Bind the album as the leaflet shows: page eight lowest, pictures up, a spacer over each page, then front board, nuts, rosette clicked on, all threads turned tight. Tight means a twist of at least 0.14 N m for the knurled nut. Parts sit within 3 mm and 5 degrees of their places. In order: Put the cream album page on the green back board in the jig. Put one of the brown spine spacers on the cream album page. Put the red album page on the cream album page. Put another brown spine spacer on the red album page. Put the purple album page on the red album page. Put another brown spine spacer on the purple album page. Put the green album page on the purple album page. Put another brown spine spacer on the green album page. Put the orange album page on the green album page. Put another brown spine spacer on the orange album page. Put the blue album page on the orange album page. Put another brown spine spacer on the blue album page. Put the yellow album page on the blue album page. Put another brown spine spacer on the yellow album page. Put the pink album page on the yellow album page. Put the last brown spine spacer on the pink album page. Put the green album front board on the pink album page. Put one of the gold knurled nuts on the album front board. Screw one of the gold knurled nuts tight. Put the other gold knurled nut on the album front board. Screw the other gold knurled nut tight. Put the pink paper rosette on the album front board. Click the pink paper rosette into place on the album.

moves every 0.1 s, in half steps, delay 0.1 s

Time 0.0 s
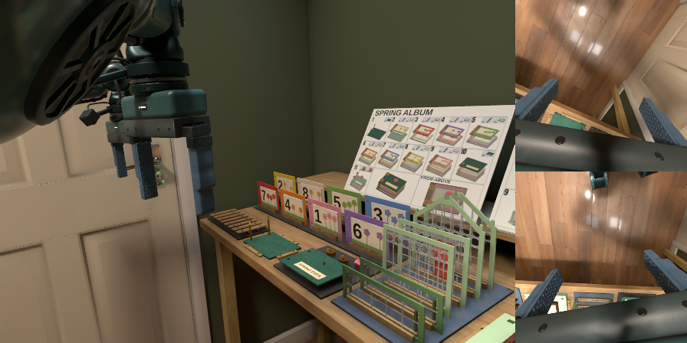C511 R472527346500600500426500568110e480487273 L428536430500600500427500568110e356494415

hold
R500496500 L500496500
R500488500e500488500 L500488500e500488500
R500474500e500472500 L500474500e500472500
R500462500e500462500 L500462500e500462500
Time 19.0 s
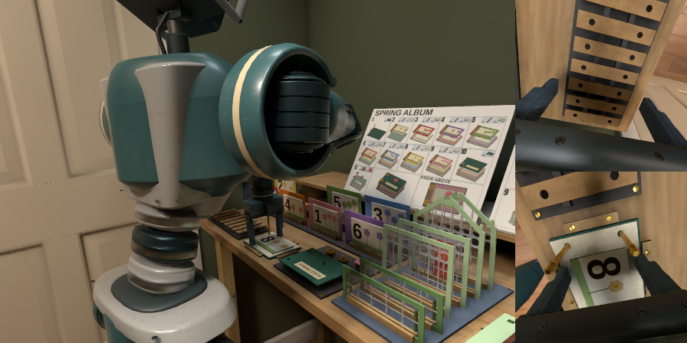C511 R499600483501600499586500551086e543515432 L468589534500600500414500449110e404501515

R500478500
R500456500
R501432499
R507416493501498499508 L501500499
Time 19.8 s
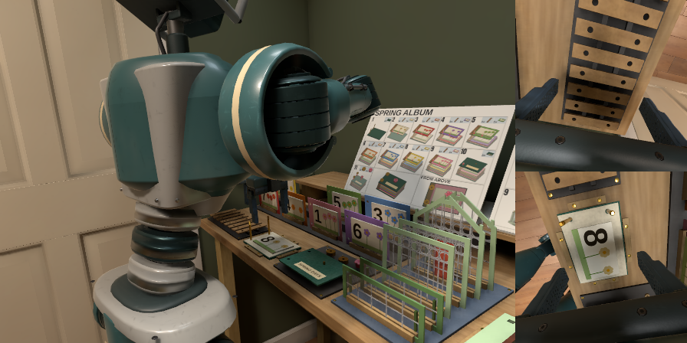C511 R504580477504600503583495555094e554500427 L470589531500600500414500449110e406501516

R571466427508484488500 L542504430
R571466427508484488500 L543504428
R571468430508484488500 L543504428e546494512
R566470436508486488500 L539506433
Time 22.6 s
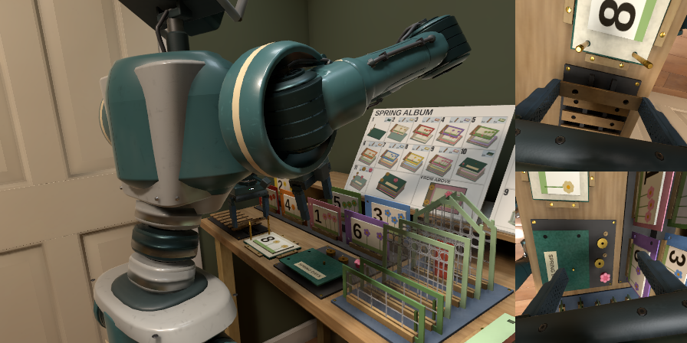C511 R533566449518597518568474569094e577482398 L486592503501600500414501449104e423502520

L516458477
L520474472
L518486474
L511494485
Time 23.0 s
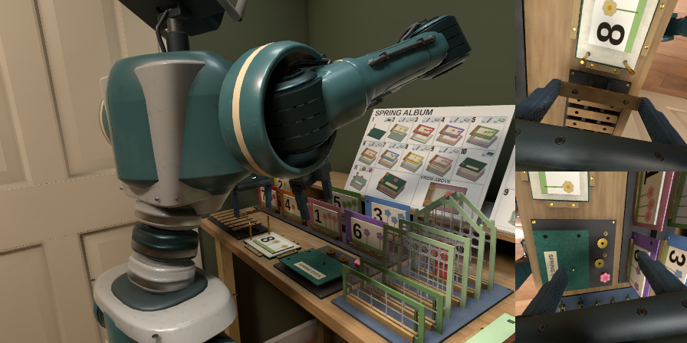C511 R533566449518597518568474569094e577482398 L490583498500600500414500450104e424498520

hold
hold
L508506485
L515510471500498500500
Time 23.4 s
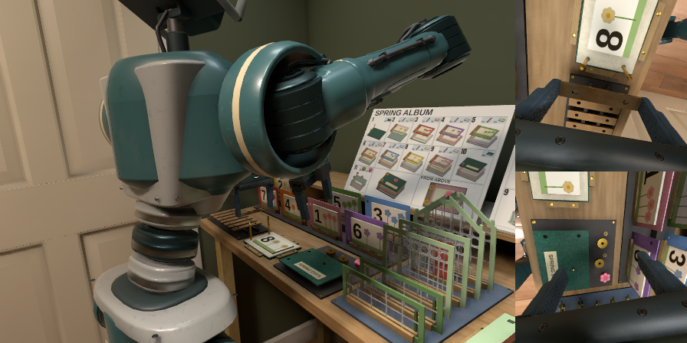C511 R533566449518597518568474569094e577482398 L491583497500600500414500449104e426498520

L515510471
L510506480
L504508490
L500510497
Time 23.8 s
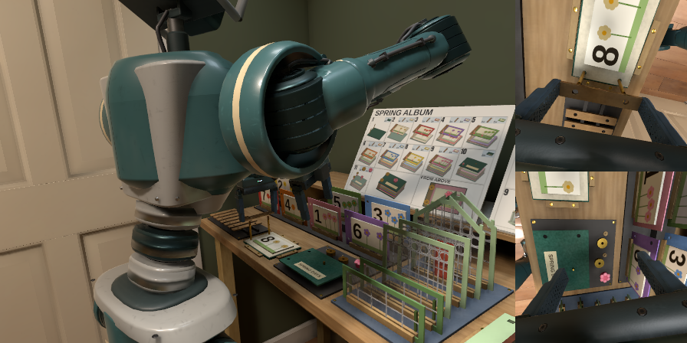C511 R533566449518597518568474569094e577482398 L493585491500600500414500449104e431499520

L500514500
L500516500
hold
hold
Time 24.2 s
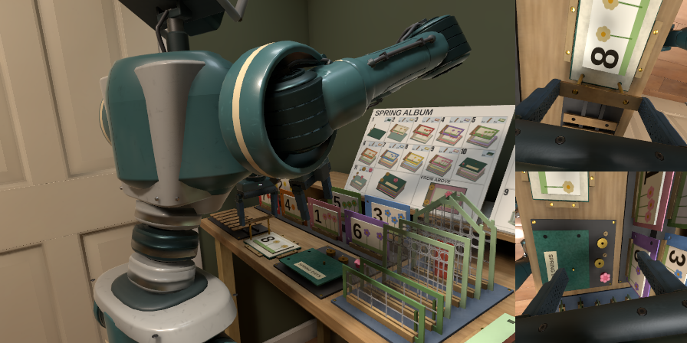C511 R533566449518597518568474569094e577482398 L493588491500600500414500449104e432501520

hold
L501522501e507502501
L501542501
L500550500
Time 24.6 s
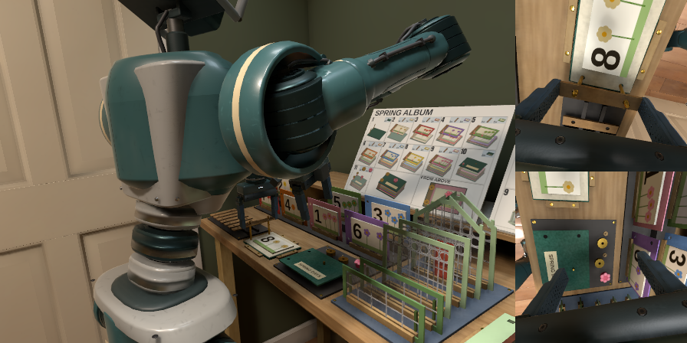C511 R533566449518597518568474569094e577482398 L493591491500600500414500449104e433501520

L500548500
L499540499
L500526500
L500512500
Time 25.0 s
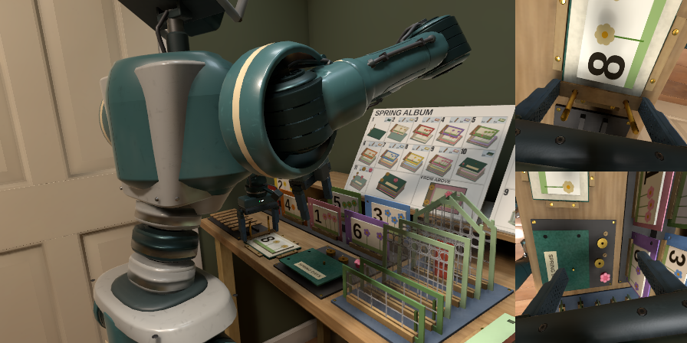C511 R533566449518597518568474569094e577482398 L493601491500600500414500449104e436506520

L500504500500500500510
hold
hold
hold
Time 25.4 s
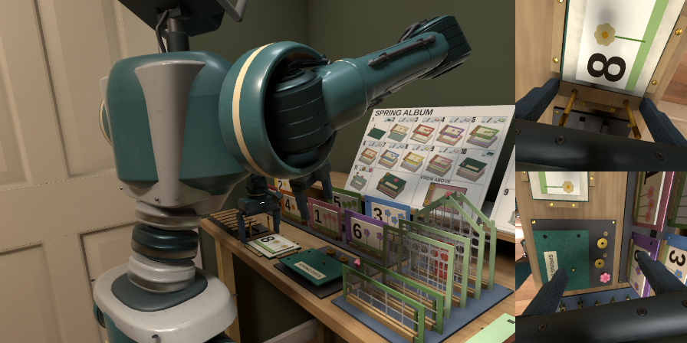C511 R533566449518597518568474569094e577482398 L493602491500600500414499449110e437507520

L500496500
L500482500
L500462500
L500438500
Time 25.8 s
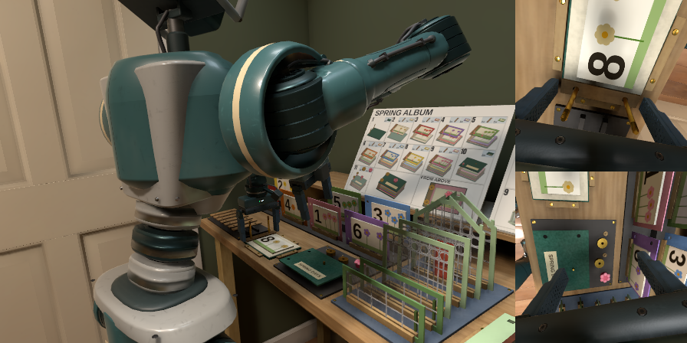C511 R533566449518597518568474569094e577482398 L493599491500600500414500449110e436506520

L499420504500500500460
L494414519500500500460e463452499
L489416536500500500460
L486426552500500500460
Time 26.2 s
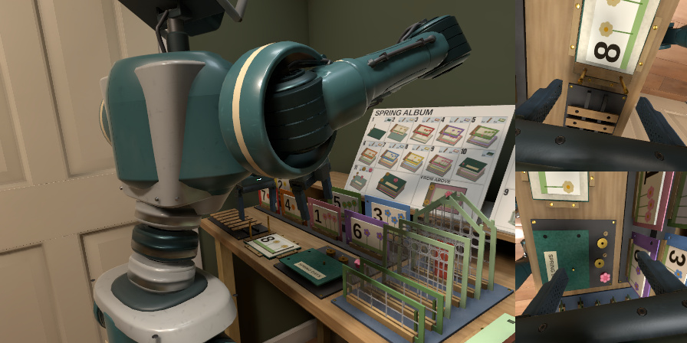C511 R533566449518597518568474569094e577482398 L493582494501600500414501449096e430498520

L485438562500500500460
L488456573500500500460
L492474584501500499460
L492488592501500499466
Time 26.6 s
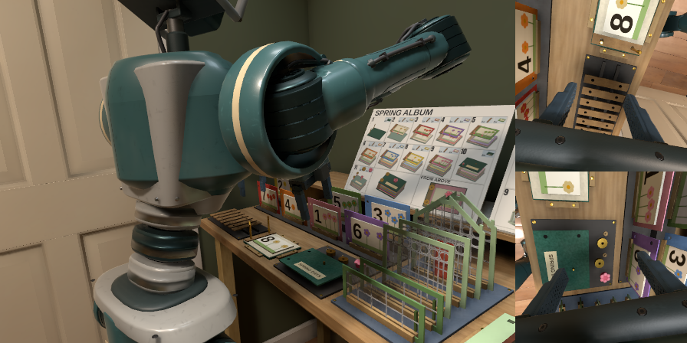C511 R533566449518597518568474569094e577482398 L490570509501600500414501449060e419493519

L494496597503500497500
L494500594e496498499
L495500587
L497498570503500497500
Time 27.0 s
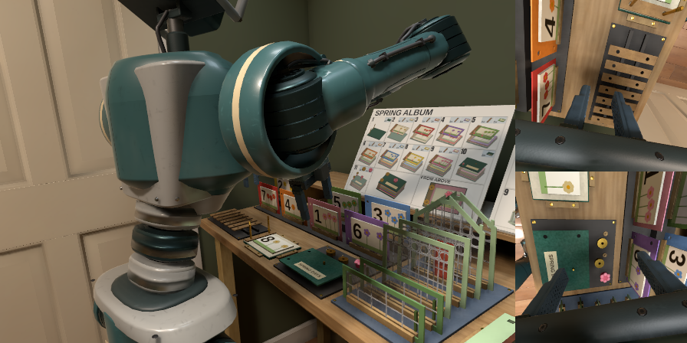C511 R533566449518597518568474569094e577482398 L488569529503600501414503449030e416494518

L497500548
L497500524
L500500506
hold
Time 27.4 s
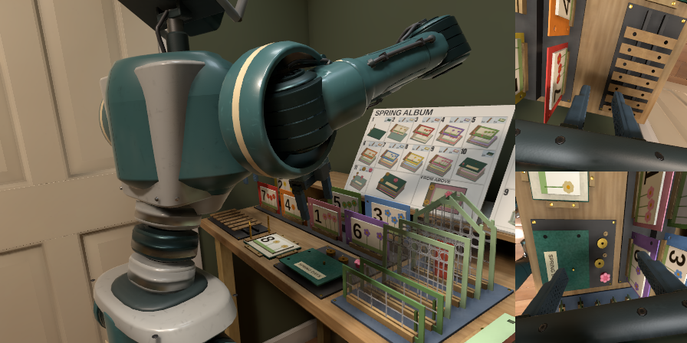C511 R533566449518597518568474569094e577482398 L488569538504600502414505449030e416494518

hold
hold
L516502515500500500496
L536502529
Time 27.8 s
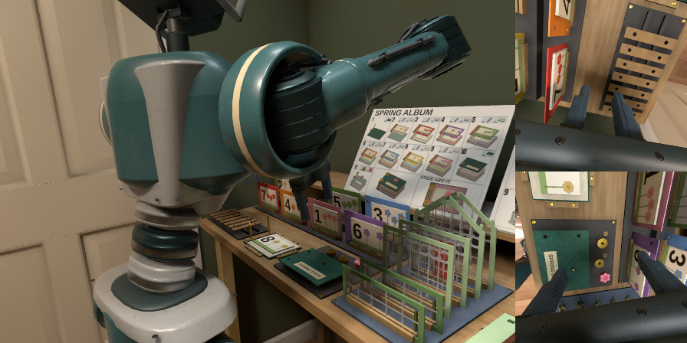C511 R533566449518597518568474569094e577482398 L488569538504600502414505449030e416494518

L555504547
L565508556
L556518548
L540530533
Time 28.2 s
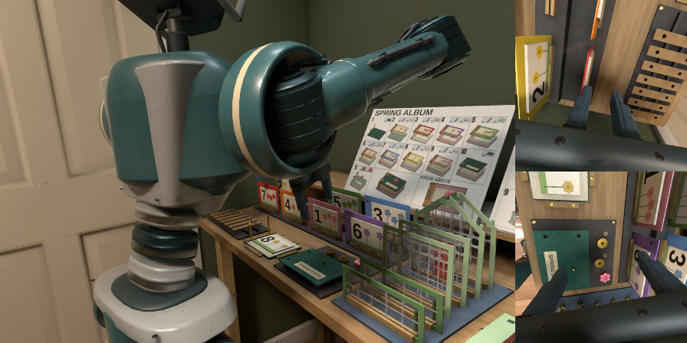C511 R533566449518597518568474569094e577482398 L500570549504600502414504449026e429496520

L521544519
L507554507
L500554503
L500548500500502500474
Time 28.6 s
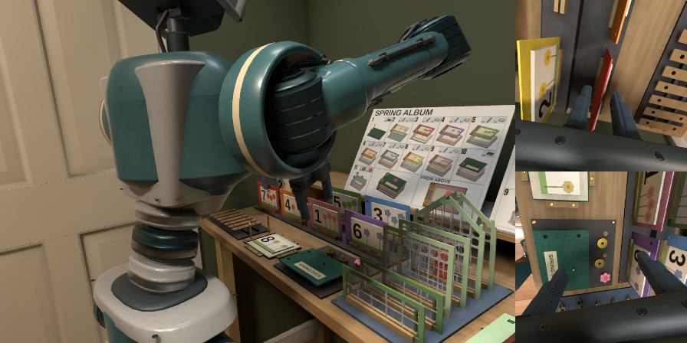C511 R533566449518597518568474569094e577482398 L504580552504600502414504449026e438501520

L500528500
L500510500
hold
hold
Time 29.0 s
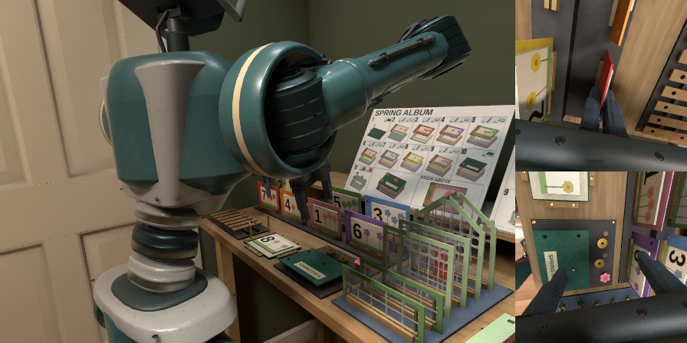C511 R533566449518597518568474569094e577482398 L504585552504600502414504449006e440504520

hold
L500498500
L500480500e496484502
L500456500e494472500
L500428500
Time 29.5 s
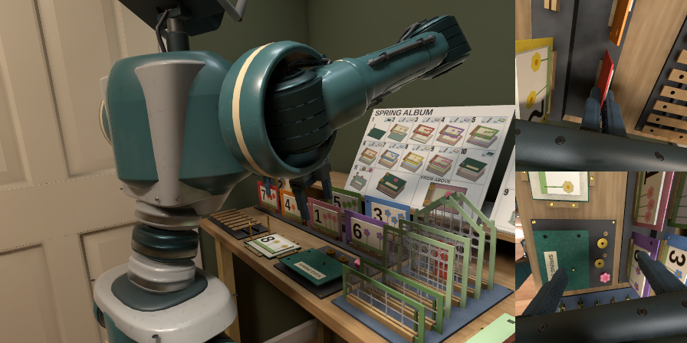C511 R533566449518597518568474569094e577482398 L504584552504600502414504449005e439503520

L500410500
L500396500
L500398497
L507416480496494504500
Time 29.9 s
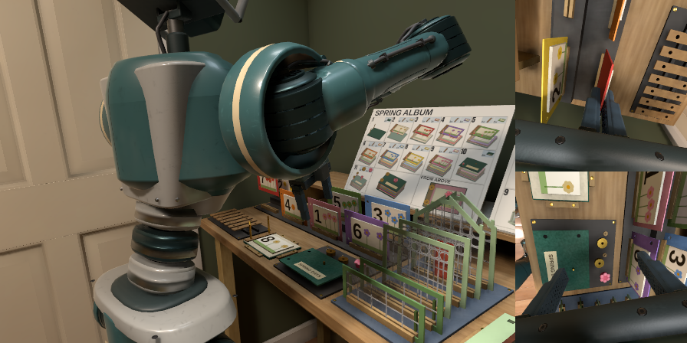C511 R533566449518597518568474569094e577482398 L504565552504600502414505449005e436494519

R499500501 L518438457492488509500
R496496510506496497500 L529466429488482513500
R491490522512494492500 L536490409484476515500e545484492
R485484535519490488500 L539498400480474517500e552488490
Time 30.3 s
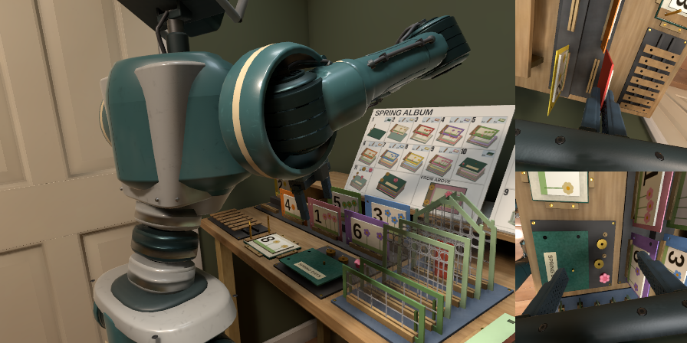C511 R532566450519596520567472569094e577482398 L508551543499600497418497442005e439488518

R481478545525488485500 L540498399480474517500
R479472551529486480500e468480536 L541500397480474517500
R476470554530484479500e467480537 L541498397480474517500
R475472555532484480500e462488539 L540496399481474518500
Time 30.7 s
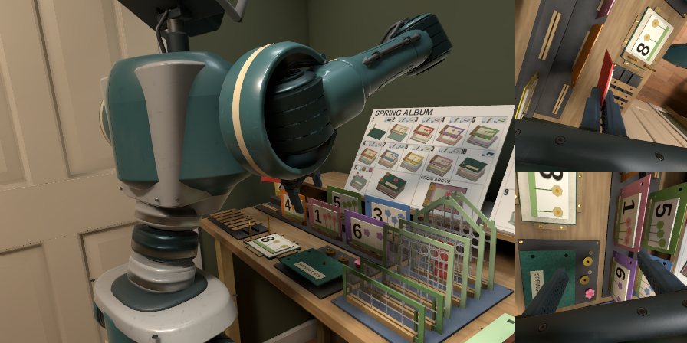C511 R528561459527588538556453568094e571479405 L517551521488597481433478429005e451487516

R476472554532484480500 L542496400481474518500
R476470554530484479500 L542498400481474515500
R476468554529486480500 L539496406482474514500
R476470551530486481500 L530496425485480514500
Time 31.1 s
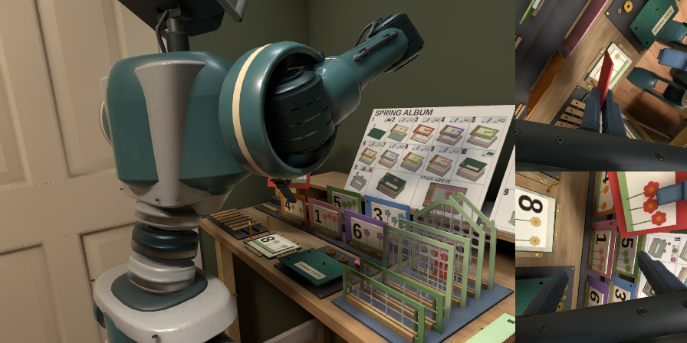C511 R523555471534572561539430560094e563477413 L526550499481591464452460422005e463488512

R477474547527486482500 L521498449489486509500
R481480536521488486500 L511500473
R486484525514492491500
R494490513508496494500
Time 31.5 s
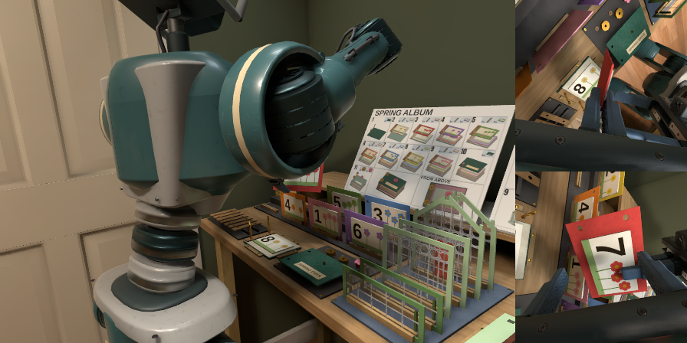C511 R518549481536554576523416548094e557477419 L531549487479587455464450421005e468490510

hold
hold
hold
R503508511501502501500
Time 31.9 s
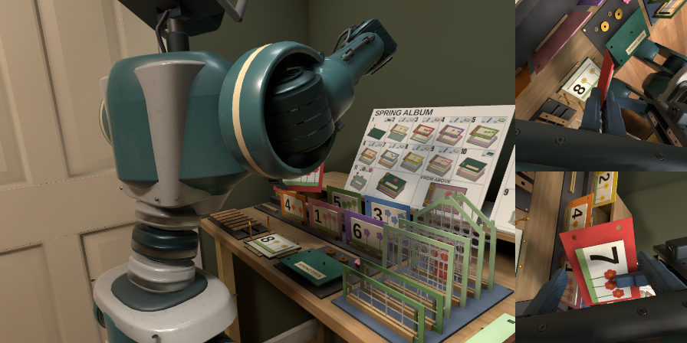C511 R517548483536550579520413546094e556477420 L531549486480587455464450421005e468490510

R507514522504502501500
R508514524
R508510518e496506504
R506508514e494500503
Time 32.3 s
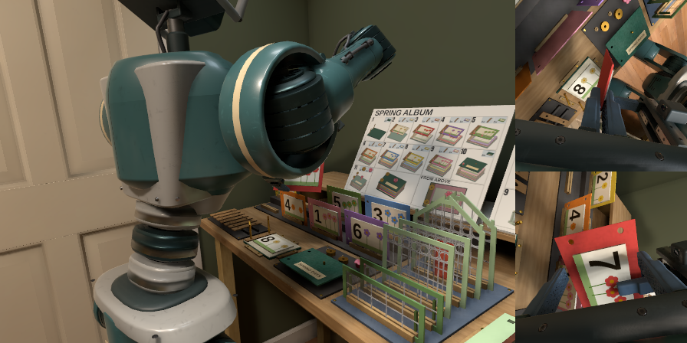C511 R519550487536549580521413544094e555479421 L531549487480587455464451421005e468490510

R503506511500500500460
R503504508500500500460
R503502503500500500460
R501502501500500500460
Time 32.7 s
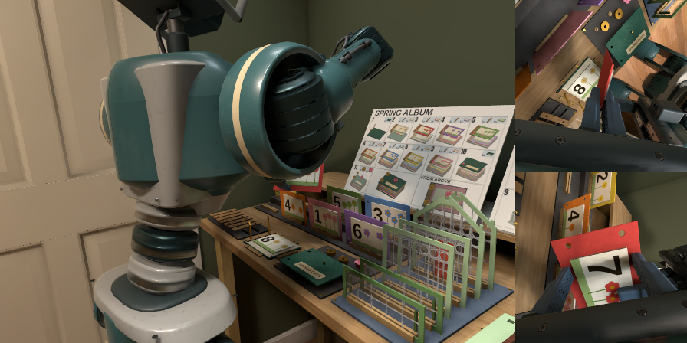C511 R520551489536548580521413544076e555480422 L531549487480587455464451421005e468490510

R500502500500500500460 L500500500499500501500
R500502500500500500490
R500500500500500500490
R500500500500500500490
L500498500
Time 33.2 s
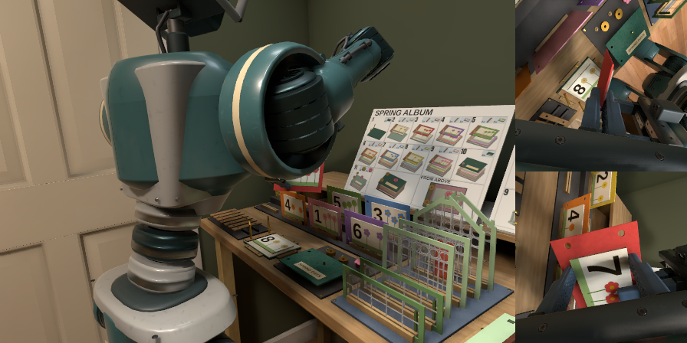C511 R520551490536549580521413544071e555480422 L531549487479587455464450421005e468491510

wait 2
L500498500500500500521
L501496501
hold
L501498501
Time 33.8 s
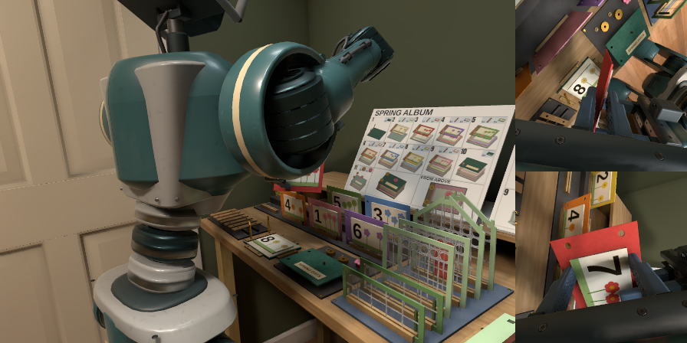C511 R520552489536548580521413544071e555480422 L531549487480587455464450421019e468490509

L503484508
L505466518
L506450532
R499500499499502501500 L502446545504504498500e505472491
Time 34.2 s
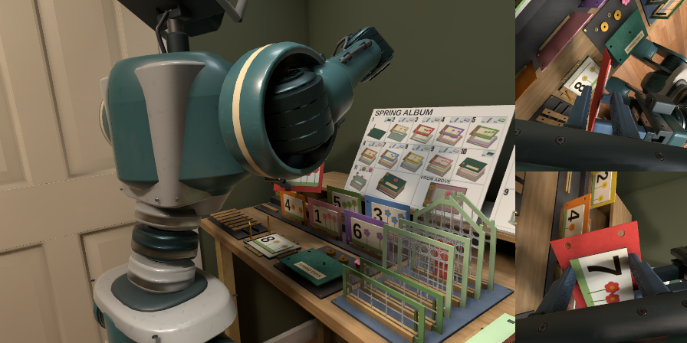C511 R520551490536548580521413544071e555480422 L532544490479587455464450421026e469489509

R496506496493504505500 L478474561511514494500e478474504
R493512493488508511500 L448512572516522488500e449486524
R487522491481514518500 L433532577518526486500
R484528488474518523500 L432534579519526488500
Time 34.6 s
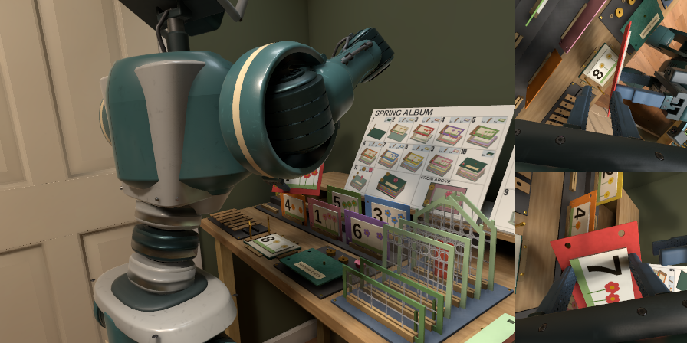C511 R519553488537556574528417548071e555480422 L525541503480592465452460422026e464485510

R479532484470518527500 L433536574519524488500
R479530484469520529500 L433540566519524488540
R478530483467520527500 L431548556516522488540
R478530483469520526500 L432552549512520489540
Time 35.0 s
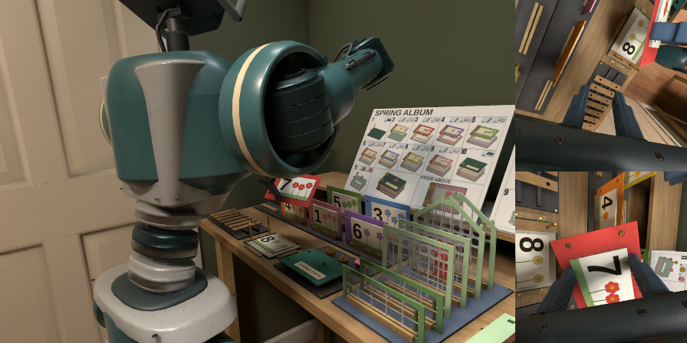C511 R514560485533578554551438559071e556484423 L510549519485597482434476428036e447486516

R476532481470522527500 L430560539511516491540e424518510
R476530481469522529500 L429566531510514492540e425518505
R475528483467520527500 L429568525508514491540
R475528483467520527500 L429570522507514493540
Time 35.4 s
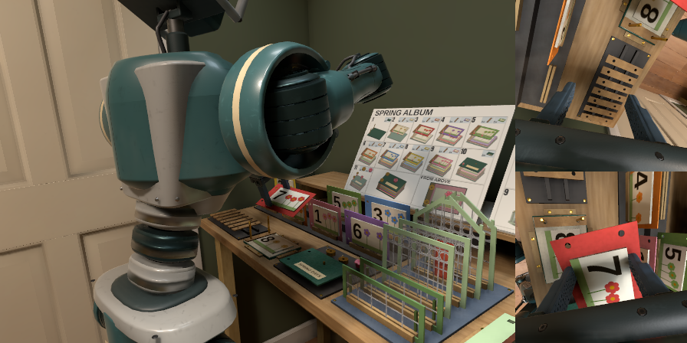C511 R509567481521593529572465561071e556491424 L494563527490599491424487436072e431490519

R475528483470520527500 L429572522507514493533
R477526484472520526500 L430572521507512493500
R478532491477514520500 L433568520505512491500
R479536503485510514500 L436564520505512491500
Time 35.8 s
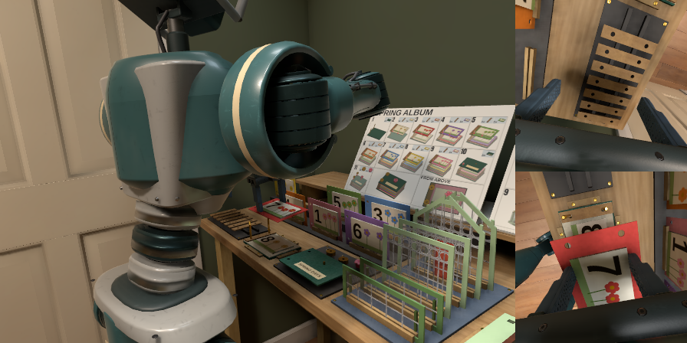C511 R504573478504600505584494554071e555500425 L479579531496600497418495443108e415497518

R485538511 L447552517505510494500
R491536513 L464536510504506496500
R496522510 L482518505
hold
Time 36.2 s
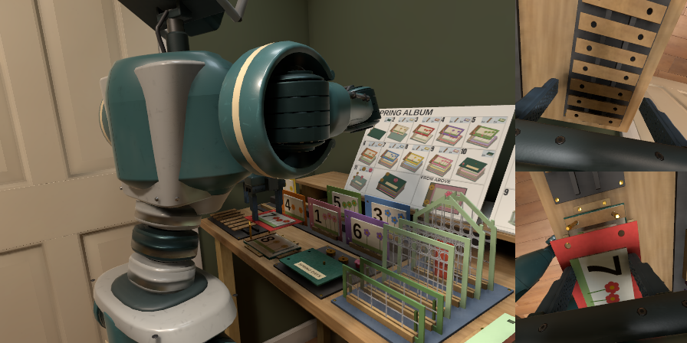C511 R501581480500600500586500551071e552506428 L469589534500600500414500449110e404501515

R500500500
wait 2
L500498500500502500500
R497502506
R492506515
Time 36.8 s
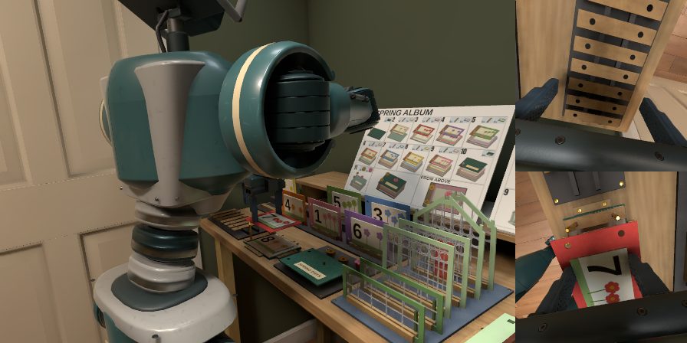C511 R500581480500600500586500551071e551507428 L468589534500600500414500449110e404502515

R490508518
R492506515503500500500
R495506509
R497508503
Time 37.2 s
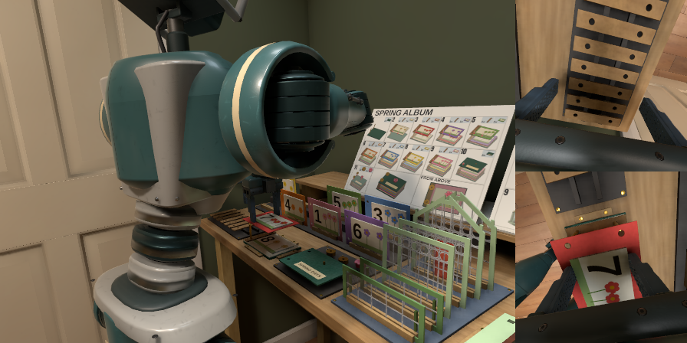C511 R499582483500600501586500551071e548508430 L468589534500600500414500449110e404502515

R500512500
R500516500
R500512500
R500506500
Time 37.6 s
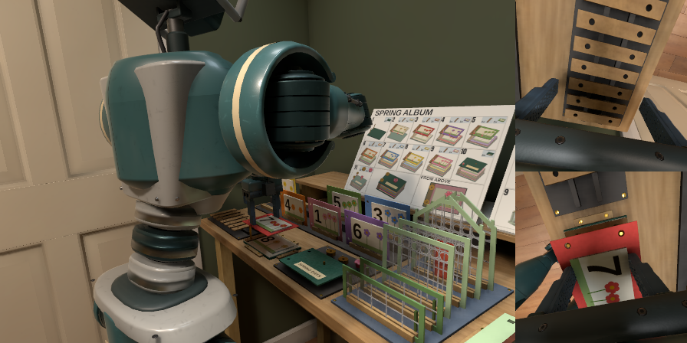C511 R498585484500600501586499551071e548510430 L468589534500600500414500449110e404502515

hold
hold
hold
R500518500
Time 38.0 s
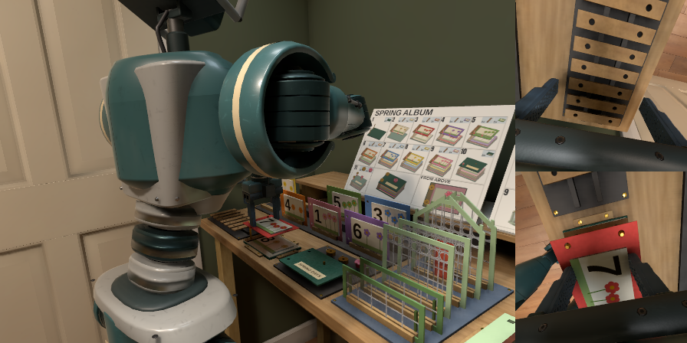C511 R498586484500600502586499551071e548510430 L468589534500600500414500449110e404502515

R500538500
R499548499
R499546499
R500536500
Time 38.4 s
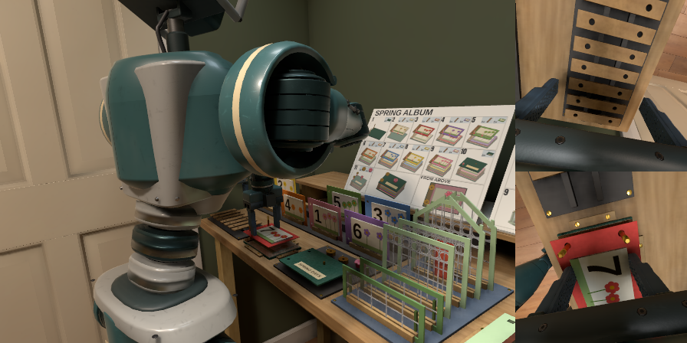C511 R498594483500600501586499551071e546514430 L468589534500600500414500449110e404502515

R500524500
R500512500
R500502500500500500515
hold
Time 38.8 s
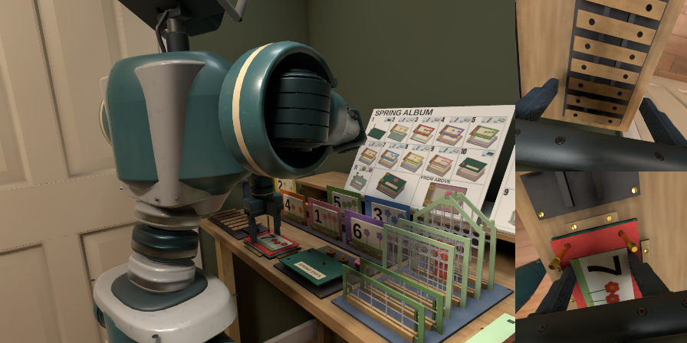C511 R498598484500600501586499551071e545517430 L468589534500600500414500449110e404502515

hold
hold
R501496501
R501480501
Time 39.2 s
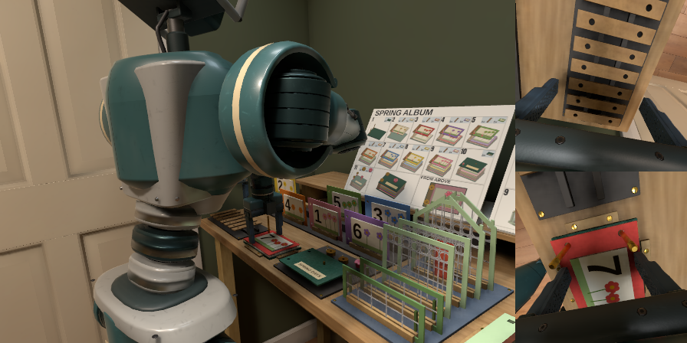C511 R498598483500600501586499551086e545517430 L468589534500600500414500449110e404502515

R500460500
R503434497
R509420490500500500508 L503500497
R531430469500496500500 L509502484
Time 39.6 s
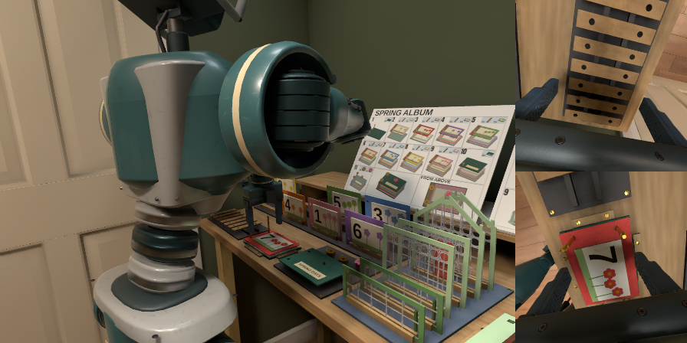C511 R499587483500600502586499551087e547512430 L468589534500600500414500449110e404502515

R551448446497494500500 L520504466e514494505
R565458434497494500500 L531504447e523494507
R567462431500494500500 L539504433e532498510
R567464429500494500500 L542506427e539502511
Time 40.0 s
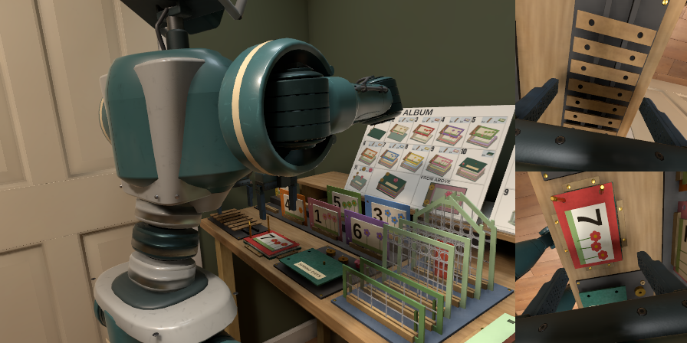C511 R510576471500600501584499555094e561503422 L473590525500600500414500449110e407501516

R567464429497494500500 L542504430e539500511
R569464430497494500500 L534504442e540500509
R569462430497494500500 L525504458
R567462429499492501500 L513502477
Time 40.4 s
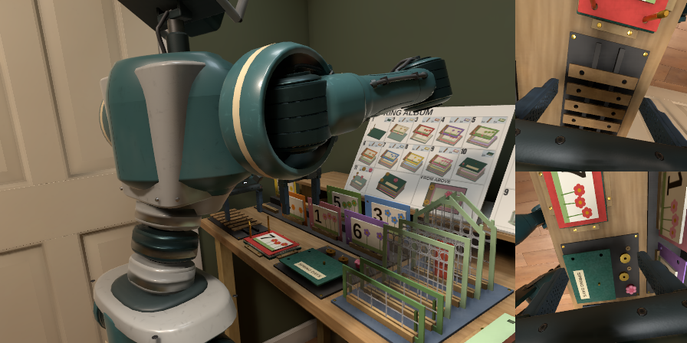C511 R525567456500600501581499558094e575497406 L481591512500600500414500449110e415501518

R562466435500494500500 L502500491500500500500
R538480458499496499500
R512494487
L500502503
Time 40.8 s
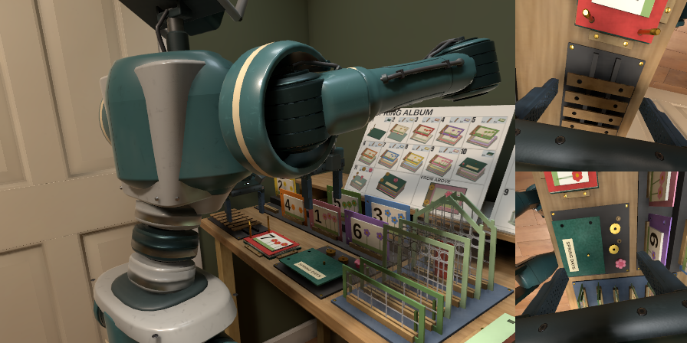C511 R535561444500600501579499562094e584492388 L482591509500600500414500449110e417501519

hold
R503500497 L500502500
R512494487 L500514500
R524486476500498500500e510488466 L500528500
